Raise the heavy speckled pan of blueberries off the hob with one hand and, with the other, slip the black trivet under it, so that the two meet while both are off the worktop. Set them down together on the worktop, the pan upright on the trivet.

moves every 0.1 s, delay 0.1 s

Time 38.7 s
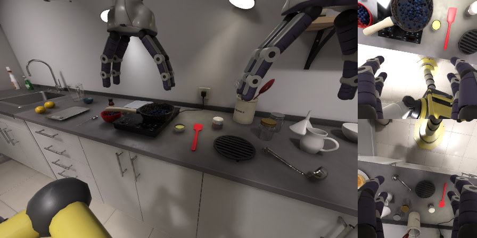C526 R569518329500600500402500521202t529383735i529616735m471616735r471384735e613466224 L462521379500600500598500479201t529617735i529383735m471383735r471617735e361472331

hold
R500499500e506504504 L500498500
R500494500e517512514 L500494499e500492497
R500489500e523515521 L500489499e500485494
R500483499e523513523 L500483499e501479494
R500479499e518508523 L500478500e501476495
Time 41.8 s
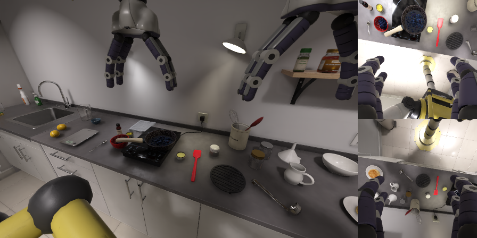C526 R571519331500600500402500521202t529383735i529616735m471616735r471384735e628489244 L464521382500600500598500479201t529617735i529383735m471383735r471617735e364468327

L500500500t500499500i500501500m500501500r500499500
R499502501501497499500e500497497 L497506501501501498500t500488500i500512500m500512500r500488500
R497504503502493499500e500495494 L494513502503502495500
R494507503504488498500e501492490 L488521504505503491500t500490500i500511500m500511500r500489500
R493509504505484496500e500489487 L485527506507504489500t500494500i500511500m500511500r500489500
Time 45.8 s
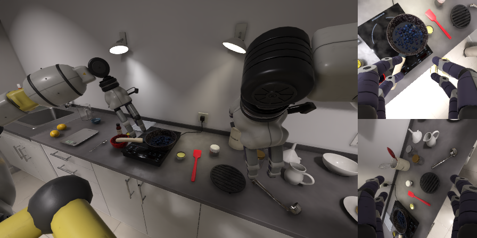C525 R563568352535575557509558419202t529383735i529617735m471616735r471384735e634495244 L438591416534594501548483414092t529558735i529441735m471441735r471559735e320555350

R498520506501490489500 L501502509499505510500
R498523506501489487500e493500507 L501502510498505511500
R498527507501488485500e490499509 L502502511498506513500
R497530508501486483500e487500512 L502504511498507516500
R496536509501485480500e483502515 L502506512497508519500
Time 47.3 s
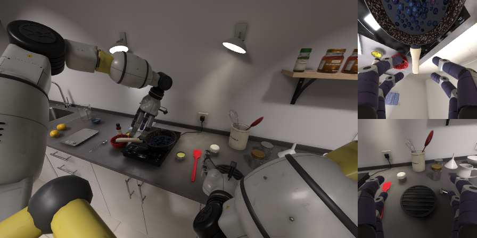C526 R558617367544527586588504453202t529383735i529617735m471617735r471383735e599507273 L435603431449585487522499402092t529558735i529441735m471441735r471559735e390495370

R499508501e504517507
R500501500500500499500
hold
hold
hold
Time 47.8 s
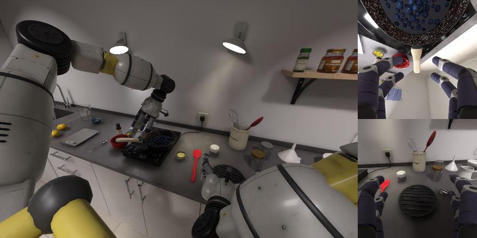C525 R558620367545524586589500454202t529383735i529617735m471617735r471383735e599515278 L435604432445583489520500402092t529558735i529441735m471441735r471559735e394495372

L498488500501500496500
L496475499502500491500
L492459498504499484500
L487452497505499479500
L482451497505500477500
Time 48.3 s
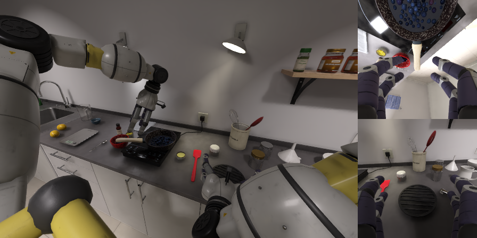C525 R558620367544524586589500454202t529383735i529617735m471617735r471383735e599514277 L433593431459591492521501402092t529558735i529441735m471441735r471559735e382493367

R499500500 L477457496504500478500e421524472
L477466496503500481500
L479476498503499485500
L487487498501499491500
L495496499
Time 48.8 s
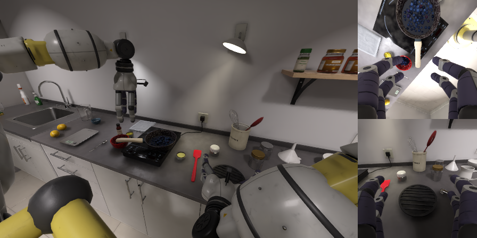C526 R558621367544524586589500454202t529383735i529617735m471617735r471383735e600515277 L425575430493600500521502402092t529558735i529441735m471441735r471559735e346504353

L500500500499500501500
hold
hold
R500500500
hold
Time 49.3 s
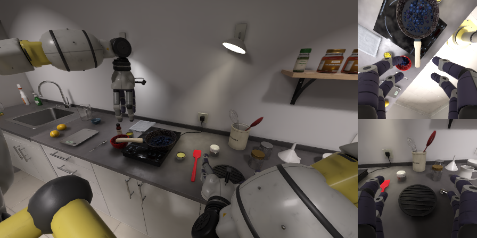C525 R558621367545524586589500454202t529383735i529617735m471617735r471383735e600515278 L424574430493600500521501402092t529558735i529441735m471441735r471559735e343506352

L500501500
R500500500
L499500500
hold
hold
hold
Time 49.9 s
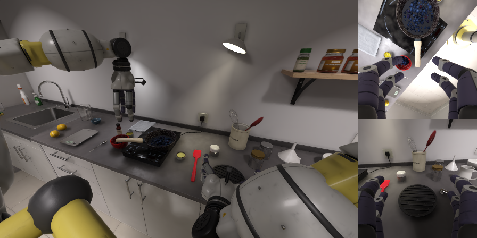C526 R558621367545524586589500454202t529383735i529617735m471617735r471383735e599515278 L424574430493600499521501402092t529558735i529441735m471441735r471559735e343506352

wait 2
L499500500
L498500499500499500500
L498500499500499499500
L497500499500499499500
L496500499500499499500e497500496
L496500498500498499500e497499496
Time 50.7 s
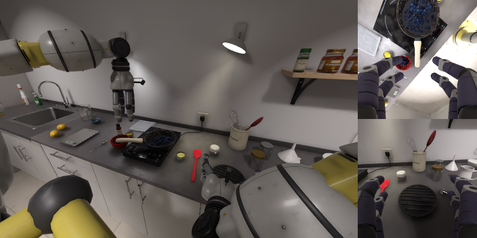C525 R558621367545524586589500454202t529383735i529617735m471617735r471383735e600515278 L423574429494600499522501402092t529558735i529441735m471441735r471559735e342507351

L496499498500498499500e496500496
L496500499499498499500e495502497
L495501499499498498500e495503497
L495500498499498498500e494503496
L494499497500498498500e493502495
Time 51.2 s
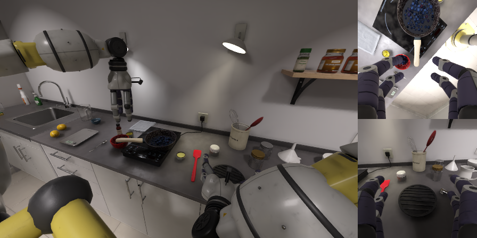C526 R558621367545524586589500454202t529383735i529617735m471617735r471383735e600515277 L421574429496600498525499403092t529558735i529441735m471441735r471559735e339507349

L494500497500497499500e493503495
L494501497500497498500e493503495
L493502497499497498500e493504495
L492501497499497498500e492504494
L493501497499497498500e492505495
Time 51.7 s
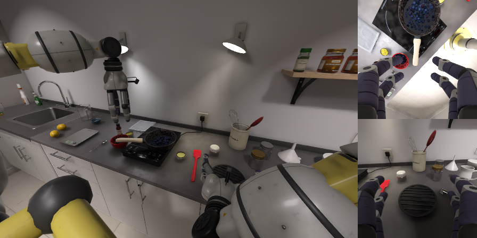C526 R558621367545524586589500454202t529383735i529617735m471617735r471383735e600515277 L418575427500600498530498405092t529558735i529441735m471441735r471559735e335509347

L494501497499497497500e491505494
L493502496499496497500e491505494
L493502495499496497500e491506493
L493502495499497497500e491507494
L494503495498497497500e491507494
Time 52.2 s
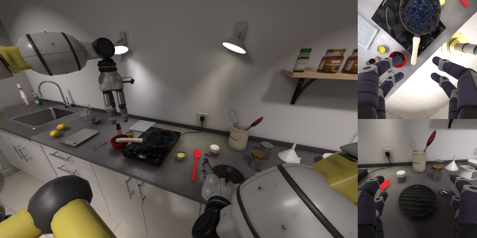C525 R558621367545524586589500454202t529383735i529617735m471617735r471383735e600515277 L414575425506600497536495407092t529558735i529441735m471441735r471559735e330512343

L494503495498496497500e491507495
L494503495498496497500e491508494
L494503495498496497500e491508494
L495504495498496496500e491509494
L496504495498496496500e490510494
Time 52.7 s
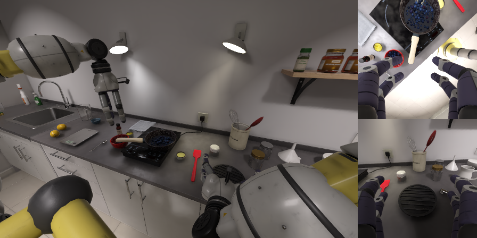C525 R558621367545524586589500454202t529383735i529617735m471617735r471383735e600515277 L411577423512599494542490410092t529558735i529441735m471441735r471559735e325517340

L496504495498497496500e491511495
L497504495498497496500e491511495
L497506494498496496500e491512495
L498506494498496496500e492511496
L499505494497497495500e492512496
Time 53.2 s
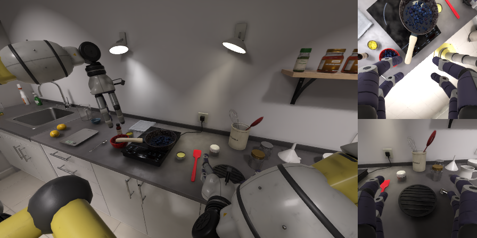C526 R558621367545524586589500454202t529383735i529617735m471617735r471383735e600515277 L410579420520598492547484413092t529558735i529441735m471441735r471559735e320523337

L500505495497497495500e492514497
L500506495497497495500e492516498
L501506495498498496500e493516499
L502506495498498496500e494515499
L503506496497498496500e495517501
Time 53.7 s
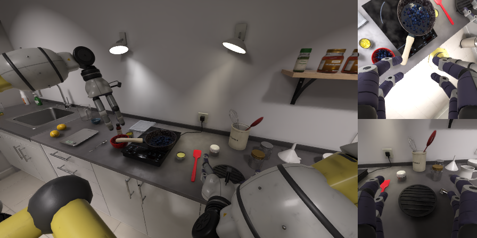C526 R558621367545524586589500454202t529383735i529617735m471617735r471383735e600515277 L410582417529595490550476417092t529558735i529441735m471441735r471559735e315531335

L504506496497498495500e495518501
L505506496497499495500e495518501
L506506496498499496500e496518502
L507505496498499496500e496519502
L509506496497499496500e498518504
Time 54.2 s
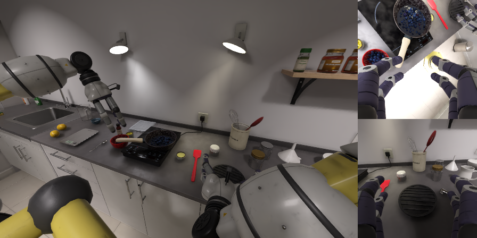C525 R558621367545524586589500454202t529383735i529617735m471617735r471383735e600515277 L413585414537592487550468420092t529558735i529441735m471441735r471559735e312540336

L510505496497499496500e499520506
L511505497497500496500e500520507
L512504497498500496500e500519506
L513504497498501496500e501518507
L514504498498501496500e502518508
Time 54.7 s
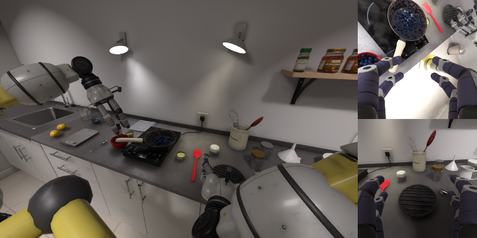C526 R558621367545524586589500454202t529383735i529617735m471617735r471383735e600515277 L419587412544588484549461422092t529558735i529441735m471441735r471559735e312549338

R500500500 L513504500499502497500e503518509
L514504501500502497500e505518511
L514503503500503498500e507519514
L513504505501503498500e509517516
L513504508502504499500e510516516
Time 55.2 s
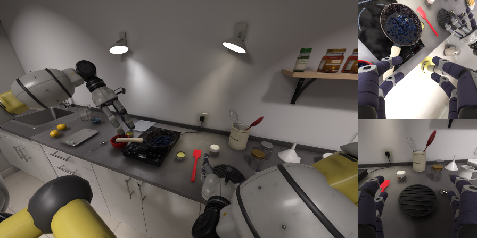C525 R558621367545524586589500454202t529383735i529617735m471617735r471383735e600515278 L426589412549585481544457421092t529558735i529441735m471441735r471559735e314558343

L513504509504505500500
L514503511505505501500
L515502513505505501500
Re501500500 L515502514505505501500e516510520
L515502515506505502500e517507519
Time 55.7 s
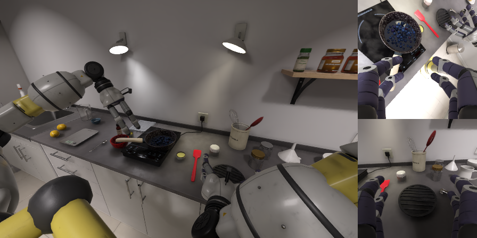C525 R558621367545524586589500454202t529383735i529617735m471617735r471383735e599515278 L433590417548586482537463415092t529558735i529441735m471441735r471559735e320566352

L517500515507506502500e518505521
Re500500500 L519501514506505503500e519503520
L518501512504504503500e518502519
Re500500499 L518500510504504503500e517499517
L518500508503503502500e516498515
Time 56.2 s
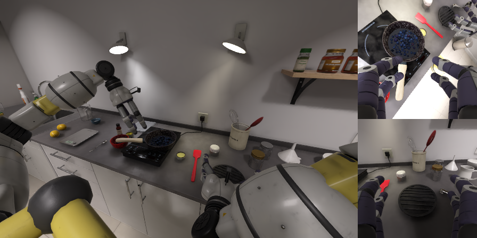C526 R558621367545524586589500454202t529383735i529617735m471617735r471383735e600515278 L441592424543589486530471409092t529558735i529441735m471441735r471559735e330569362

Re500501500 L518501506502503502500e515496513
L518501505502503503500e515494512
L518500504502502503500e515492511
L518500503502501503500e514491510
L516500503501501503500e512491509
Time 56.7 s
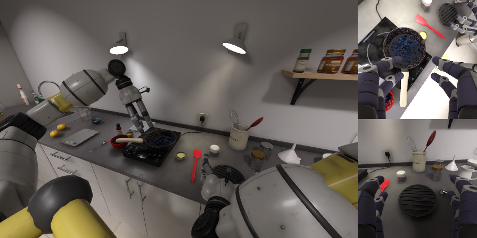C526 R558621367545524586589500454202t529383735i529617735m471617735r471383735e599515278 L450592428537592487525476406092t529558735i529441735m471441735r471559735e338567370

L515499503501502503500e513489509
L515498503501502503500e513489509
L514499502502501503500e511489507
L513497503502501503500e510487506
L512496503502501504500e511485506
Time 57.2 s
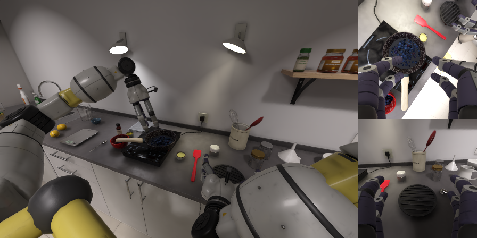C525 R558621367545524586589500454202t529383735i529617735m471617735r471383735e599515277 L458591429532594487524479405092t529558735i529441735m471441735r471559735e346561375

L511496503502500504500e513484507
L510496503503500504500e512485506
L509495504503501504500e511485505
L508494504503500504500e510484504
L507493504503500504500e510481503
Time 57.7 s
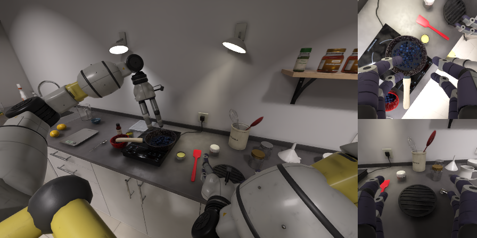C526 R558620367545524586589500454202t529383735i529617735m471617735r471383735e600515277 L463589431524596490524484404092t529558735i529441735m471441735r471559735e352553378

L505493504503500504500e509482502
L504492504503500504500e509483502
L503492504503499504500e508482501
L502492505503499505500e508481500
L502492504503499505500e509481500
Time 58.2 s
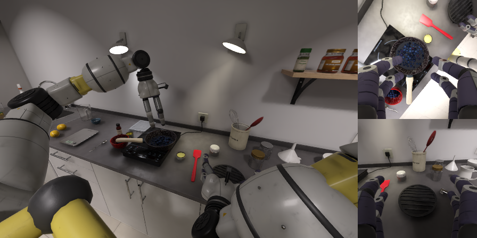C526 R558621367545524586589500454202t529383735i529617735m471617735r471383735e600515277 L465586433517598494526490404092t529558735i529441735m471441735r471559735e357544380

L501491505504499504500e507482499
L500490505504499504500e506481498
L498490505504499504500e505481497
L498490505503499504500e505482497
L497490505503498504500e505483497
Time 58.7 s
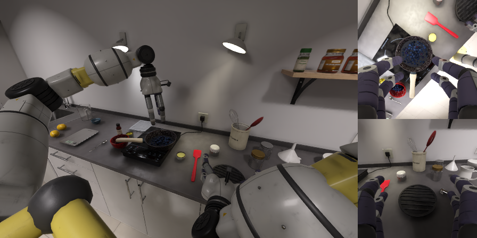C525 R558621367545524586589500454202t529383735i529617735m471617735r471383735e600515278 L465581436509600500528498404092t529558735i529441735m471441735r471559735e361534379

L496490505503498504500e505483497
L495491504503499504500e504484496
L494491504503499505500e504483495
L493492504503499505500e504483495
L493493503503499505500e504484495
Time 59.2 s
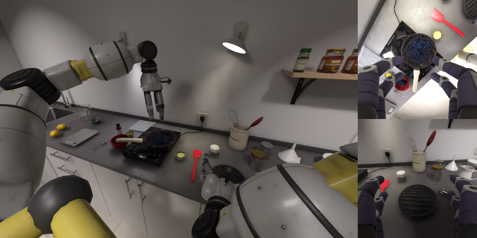C525 R558621367545524586589500454202t529383735i529617735m471617735r471383735e600515278 L462577439502600505530504405092t529558735i529441735m471441735r471559735e363526377

L491494502502499505500e504484495
L489496501501499506500e504485495
L488497501501500507500e505485496
L486500499500500508500e505486496
L485502498499501508500e505486496
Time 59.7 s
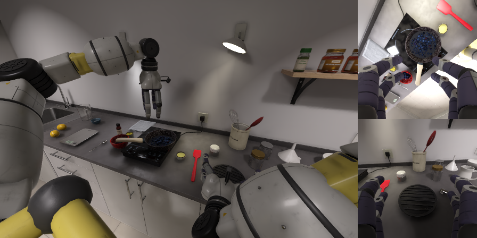C526 R558621367545524586589500454202t529383735i529617735m471617735r471383735e600515278 L457574440493599508531510405092t529558735i529441735m471441735r471559735e365518375

L484505497497501508500e506488496
L484506496497501508500e506490497
L483507495496501508500e506491498
L484506494496502508500e505491498
L485507493496502508500e506493499
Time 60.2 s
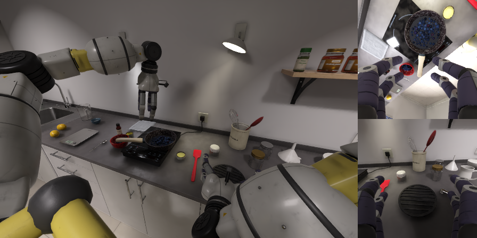C526 R558621367545524586589500454202t529383735i529617735m471617735r471383735e600515277 L448576438479598504528509404092t529558735i529441735m471441735r471559735e367513373

L486508493496502508500e506494500
L486507494495502507500e505495500
L487506494495502506500e505495500
L489505495496501505500e505496500
L490504495496501505500e504496499
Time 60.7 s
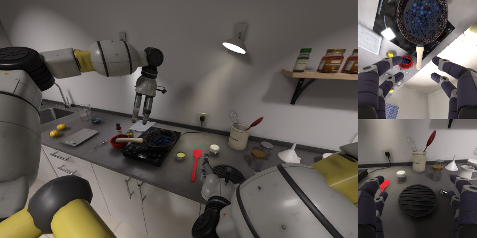C525 R558621367545524586589500454202t529383735i529617735m471617735r471383735e600515278 L440580435468595497523505403092t529558735i529441735m471441735r471559735e369510372

L492504496497501504500e504497500
L493504496497501503500e503498500
L494503497498500503500
L496502498498500502500
L497501498
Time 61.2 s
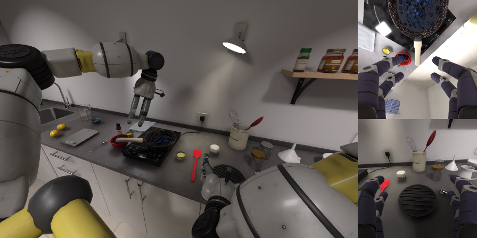C526 R558621367545524586589500454202t529383735i529617735m471617735r471383735e600515277 L435582432462592493521501402092t529558735i529441735m471441735r471559735e370509372

L498501499499500501500
hold
hold
hold
hold
